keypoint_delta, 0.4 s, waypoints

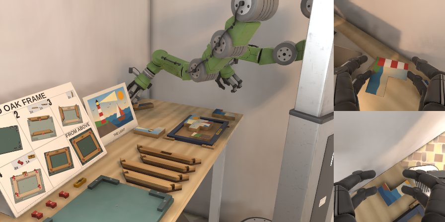R 339 435 1551, 39 88 25, 54 0 -84, 48, tips 18 -32 131, 18 32 131, -18 31 131, -18 -32 130. L -183 475 1470, -63 77 -9, -15 0 99, 91, tips 18 54 147, 18 -53 147, -18 -46 147, -18 46 147. Base. Camera 570, 1 34 94, 100 -2 0

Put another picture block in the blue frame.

Rt500500500i500500500m500500500r500500500 L508500503495498499503499491t500499500i500500500m500518499r500481499 B500500500
